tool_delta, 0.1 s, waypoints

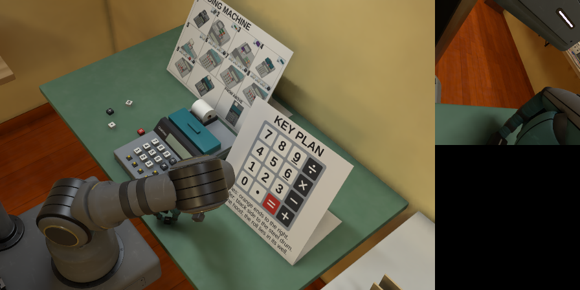R -121 1086 710, 0 100 0, -99 0 15, 6, tips 13 25 104, 13 51 105, 6 36 60. Base. Camera 1101, 1 75 66, 100 -1 0

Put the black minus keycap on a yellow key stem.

R476511469500501517494t502512497i502490497m500500496 B500500500
